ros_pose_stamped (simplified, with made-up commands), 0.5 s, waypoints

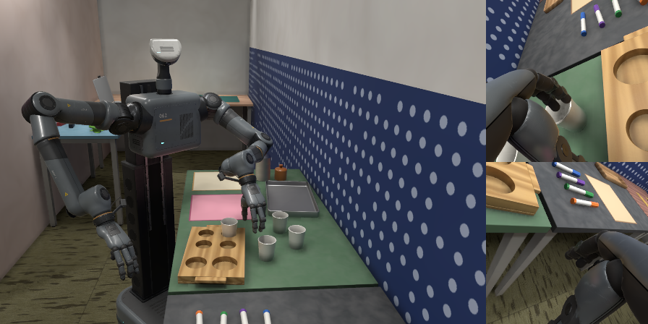R 417 -440 57, 0 0 -100, 100 0 0, 96, tips 17 -13 122, 29 106 123, 6 107 125, -18 107 121. L 579 -25 111, 0 1 -100, -95 32 0, 80, tips 16 2 124, 28 -95 125, 6 -95 125, -13 -41 67. Base. Camera 1403 -943 736, -65 69 -31, 72 69 2
right_pose: {position: {x: 0.4173, y: -0.4405, z: 0.0567}, orientation: {x: 0.707, y: 0.707, z: 0.000, w: 0.000}}
right_gripper: {position: 0.0960}
right_thumb: {thumb_x: 0.0168, thumb_y: -0.0127, thumb_z: 0.1219}
right_index: {index_x: 0.0291, index_y: 0.1060, index_z: 0.1235}
right_middle: {middle_x: 0.0056, middle_y: 0.1070, middle_z: 0.1246}
right_ring: {ring_x: -0.0180, ring_y: 0.1068, ring_z: 0.1211}
left_pose: {position: {x: 0.5785, y: -0.0254, z: 0.1106}, orientation: {x: -0.581, y: 0.814, z: 0.004, w: 0.004}}
left_gripper: {position: 0.0803}
left_thumb: {thumb_x: 0.0164, thumb_y: 0.0017, thumb_z: 0.1236}
left_index: {index_x: 0.0280, index_y: -0.0949, index_z: 0.1247}
left_middle: {middle_x: 0.0056, middle_y: -0.0954, middle_z: 0.1246}
left_ring: {ring_x: -0.0131, ring_y: -0.0405, ring_z: 0.0666}
base: {forward: 0.0000, left: 0.0000, turn_left: 0.000}

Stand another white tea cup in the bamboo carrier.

right_pose: {position: {x: 0.4171, y: -0.4400, z: 0.0568}, orientation: {x: 0.707, y: 0.707, z: 0.000, w: 0.000}}
left_pose: {position: {x: 0.6536, y: -0.0228, z: 0.0986}, orientation: {x: -0.491, y: 0.871, z: -0.002, w: 0.000}}
left_thumb: {thumb_x: 0.0165, thumb_y: 0.0012, thumb_z: 0.1236}
left_index: {index_x: 0.0276, index_y: -0.0947, index_z: 0.1246}
left_middle: {middle_x: 0.0056, middle_y: -0.0956, middle_z: 0.1246}
left_ring: {ring_x: -0.0132, ring_y: -0.0405, ring_z: 0.0665}
base: {forward: 0.0002, left: 0.0000, turn_left: 0.000}
